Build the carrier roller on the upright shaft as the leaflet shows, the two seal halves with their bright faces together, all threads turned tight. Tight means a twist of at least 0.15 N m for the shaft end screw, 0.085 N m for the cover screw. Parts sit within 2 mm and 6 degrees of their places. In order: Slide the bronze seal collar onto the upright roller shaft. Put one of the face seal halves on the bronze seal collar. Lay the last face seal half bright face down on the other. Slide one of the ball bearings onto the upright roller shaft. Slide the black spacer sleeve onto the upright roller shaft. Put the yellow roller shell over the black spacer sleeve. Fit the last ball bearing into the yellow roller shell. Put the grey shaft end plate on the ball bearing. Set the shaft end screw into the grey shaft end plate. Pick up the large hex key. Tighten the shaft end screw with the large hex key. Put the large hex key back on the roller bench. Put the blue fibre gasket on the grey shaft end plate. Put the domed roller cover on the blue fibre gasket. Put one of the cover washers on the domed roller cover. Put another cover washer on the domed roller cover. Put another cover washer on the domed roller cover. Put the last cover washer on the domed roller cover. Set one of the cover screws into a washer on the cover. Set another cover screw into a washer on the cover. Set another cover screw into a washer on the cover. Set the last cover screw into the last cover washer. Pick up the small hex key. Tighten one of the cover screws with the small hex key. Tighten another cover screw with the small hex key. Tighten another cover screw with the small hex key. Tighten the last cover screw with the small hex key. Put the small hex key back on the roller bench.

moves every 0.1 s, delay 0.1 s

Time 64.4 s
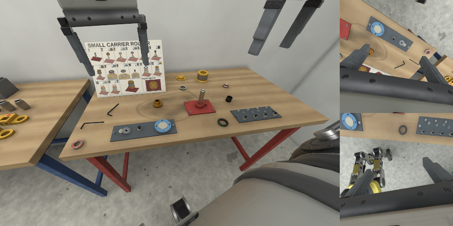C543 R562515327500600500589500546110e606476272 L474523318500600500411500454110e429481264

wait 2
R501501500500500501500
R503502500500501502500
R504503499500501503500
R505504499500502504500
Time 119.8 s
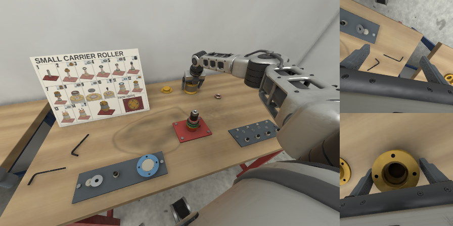C543 R536595414496594534599500512075e570530332 L415557261500600500411500454110e381511198

R500500500500500500460
R500500500500500500490
R500500500500500500490
R500500500500500500490
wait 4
R500492500
R500483500
R499471500
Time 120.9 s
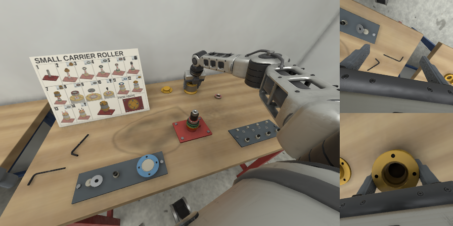C544 R537594413497594533599499512076e571530331 L415557261500600500411500454110e381511197

R498462499
R496464486501498500500
R494474473501496500500
R491480462501495501500e532487488
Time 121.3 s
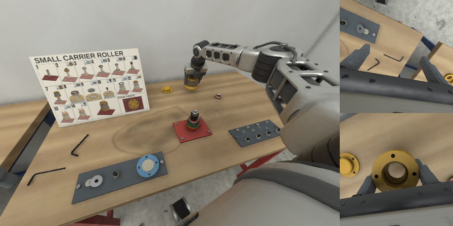C544 R535583408496594534599499515075e577525330 L415557261500600500411500454110e381511197

R490480457500495501500e532488485
R489479454500494500500e528492486
R488479453501494500500e525495486
R488480453501494501500e521494487
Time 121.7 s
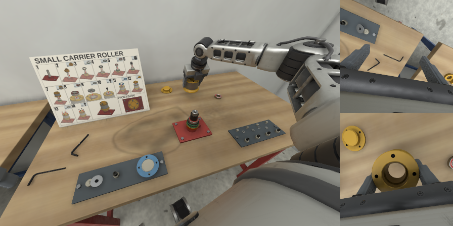C544 R531577390493594533597499523075e589522324 L415557261500600500411500454110e381511197

R489480453500494501500e518495488
R489479454500494500500e517495488
R489479454501494500500e513495490
R489480453501494500500e511496491
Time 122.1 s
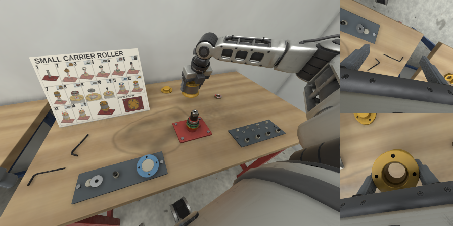C544 R527571370490594533595499531075e597520319 L415557261500600500411500454110e381511197

R489480454500494501500e509495492
R490481457500494501500e506496494
R491483462501495500500e504496496
R492486471501496500500e502495498
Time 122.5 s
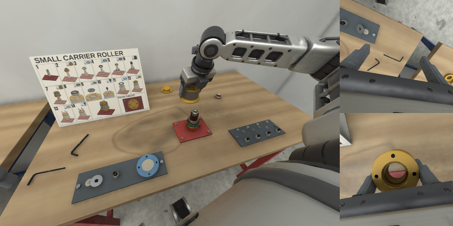C544 R523565352487594532592499539075e600518317 L415557261500600500411500454110e381511197

R494489480500497500500
R497492489
hold
hold
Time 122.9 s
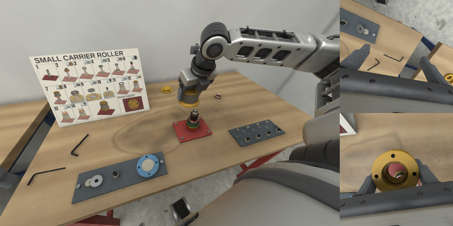C544 R522563347487594531591499542075e600517317 L415557261500600500411500454110e381511197

hold
R504496488
R509497477500499501500
R513498471
R512500472
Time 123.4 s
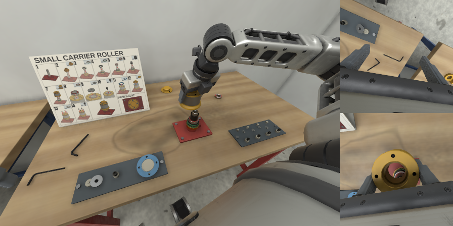C544 R524564341486594531591500542075e604519313 L415557261500600500411500454110e381511197

R507508481
R503515490
R501519497
R501519498
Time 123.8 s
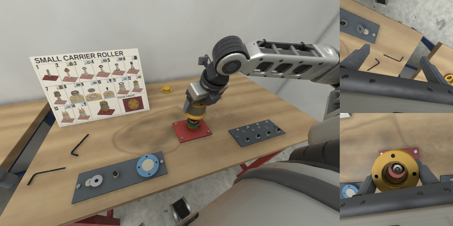C544 R527570335486594531591500542075e607522311 L415557261500600500411500454110e381511197

R500518498
R500517498
R500512499
R501507499
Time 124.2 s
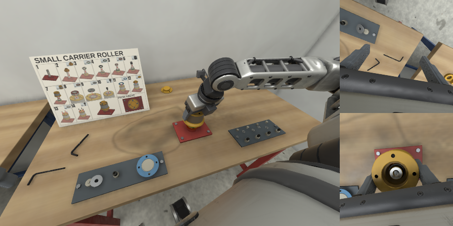C544 R527580335486594530591500542075e606524311 L415557261500600500411500454110e381511197

R500501499
hold
hold
R500495499500500500500
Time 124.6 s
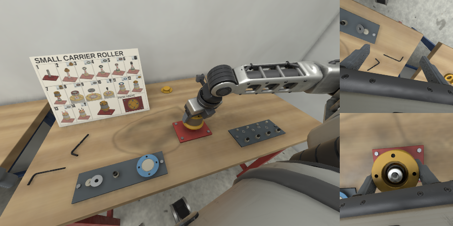C544 R527582335485594531591500542075e607524311 L415557261500600500411500454110e381511197

hold
hold
hold
R500500500501500500513
hold
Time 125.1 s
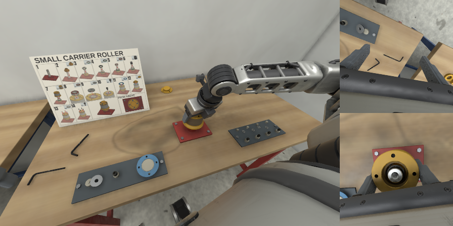C544 R527582335485594531591500542075e607524311 L415557261500600500411500454110e381511197

hold
R501501499499500500500
hold
R500495499499500500500
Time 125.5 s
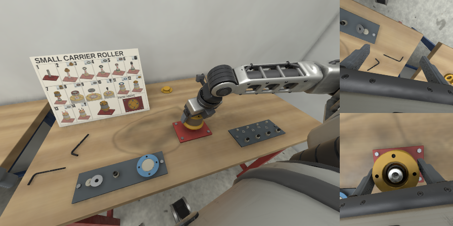C543 R527581335485594532591500542088e607524311 L415557261500600500411500454110e381511198

R500487499
R500478500
R500473500
R500475500
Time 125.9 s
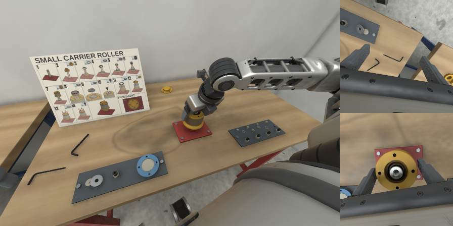C543 R527575335485594531591500542088e607523310 L415557261500600500411500454110e381511198

R501482501
R509488512499500499500
R519490526497500498497
R528493538496500498500
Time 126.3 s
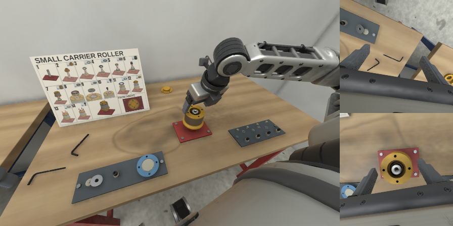C543 R530567338486594530591500543088e609522309 L415557261500600500411500454110e381511198

R535497546495500498495
R539503549494499497500
R540509549494499497494
R539516547494499496500
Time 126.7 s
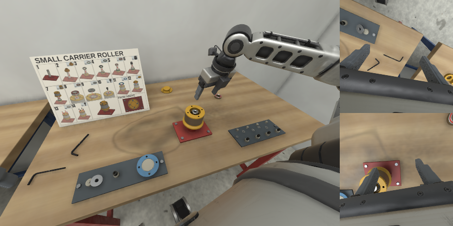C543 R545567358489597522590501543074e610523307 L415557261500600500411500454110e381511198

R539522545493499496492e490498510
R539527543493499496500
R538529542493499495493
R537531540493499495500
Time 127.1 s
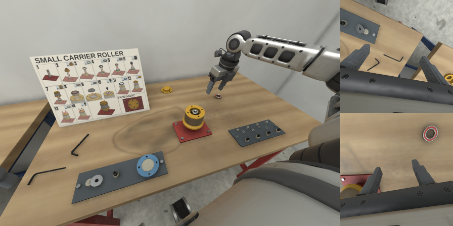C543 R561576377493599511590501544059e604523313 L415557261500600500411500454110e381511198

R535530538494499496497
R529524531495500496500
R520517523496500497500
R511510514
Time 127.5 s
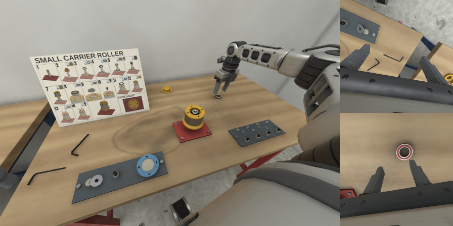C544 R575587392499600501589501545056e593526323 L415557261500600500411500454110e381511197

hold
hold
hold
R499509502500500499500
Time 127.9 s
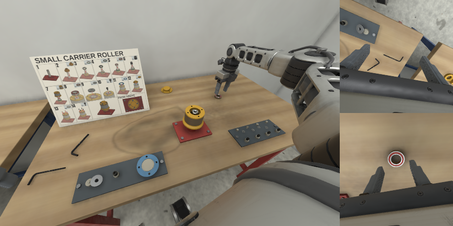C543 R577589394499600500589500545056e591526324 L415557261500600500411500454110e381511198

R499518503
R499520503
R499516502
R499509501
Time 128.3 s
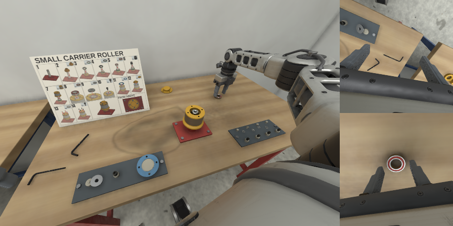C544 R577596395500600500589500545056e588529325 L415557261500600500411500454110e381511198

hold
hold
R500500500500500500460
R500500500500500500460
R500500500500500500460
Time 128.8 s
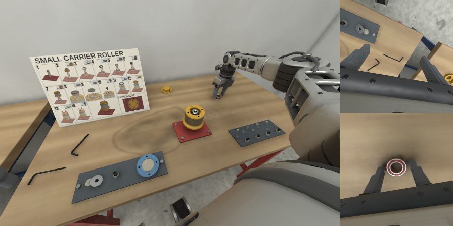C543 R576597395500600500589500545043e588530325 L415557261500600500411500454110e381511198

R500500500500500500490
R500500500500500500490
R500500500500500500490
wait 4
R500493500e501494500
R499486498e504490498
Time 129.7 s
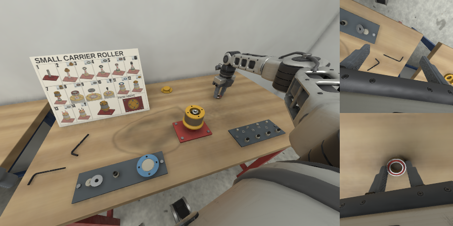C544 R576596395500600500589500545041e588529325 L415557261500600500411500454110e381511198

R491481491
R482479483
R473474475
R468470470
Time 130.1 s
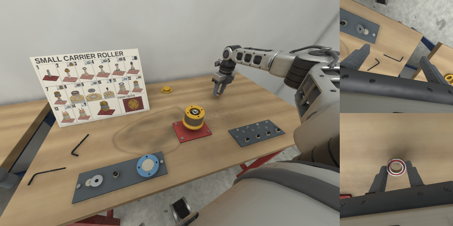C544 R569587389500600501589499545041e595525321 L415557261500600500411500454110e381511198

R466468468
R465468467
R465470467
R465471466
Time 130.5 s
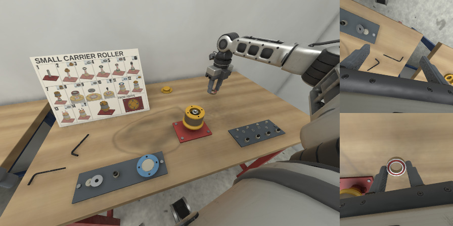C543 R555574375500600501589499545041e599521318 L415557261500600500411500454110e381511198

R464474464e499491500
R463478462e497489501
R462485460
R463491458
